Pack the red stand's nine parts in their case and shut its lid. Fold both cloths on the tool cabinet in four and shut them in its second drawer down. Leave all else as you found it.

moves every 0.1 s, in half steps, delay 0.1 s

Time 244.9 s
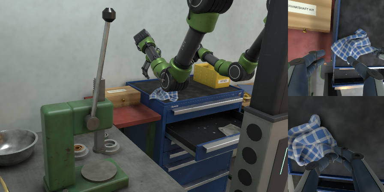C519 R566618652485599506579508561000t500495645i512503647m488503647e631575585 L519595621503597522585486551055t500537645i512465647m488464646e539576528

R529490513496504499500
R519494509
hold
R504498498
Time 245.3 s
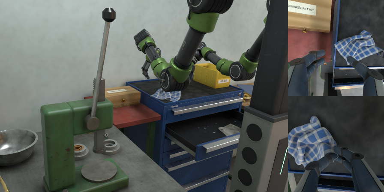C519 R571616655485599504580509559000t500495645i512503647m488503647e632575586 L519595621503597522585486551055t500537645i512465647m488464646e539576528

hold
hold
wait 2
R503500503 L508500500500498500500t500495500i500505500m500505500
R506500508500498503500 L516504501497494500500
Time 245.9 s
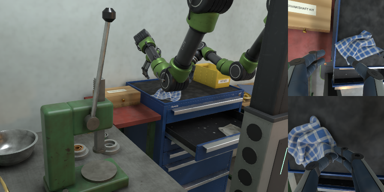C519 R572616655486599504581509559000t500495645i512503647m488503647e633575586 L519595621503597522585486551055t500537645i512465647m488464646e539576528

R509500517 L527508503494490500500t500495500i500505500
R512500522500496503500 L537510507494488500500t500496500i500505500m500505500
R512500528500496503500 L543512510494484500500t500495499i500504499
R512500528499494501500 L546514510494484500500t500498500i500502500
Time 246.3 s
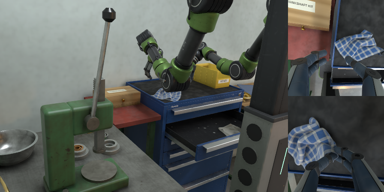C519 R573616657484599504580510559000t500495645i512503647m488503647e633574588 L522596621502598520583487555045t500531645i512470647m488469646e540576528

R514500529500494503500 L546514510492484500500t500495499i500504499m500504499
R512502528500494503500 L544514508492484500500t500500501i500500501m500501500
R512500528500494503500 L543514510492484500500
R512500528 L544514508494482500500m500499501
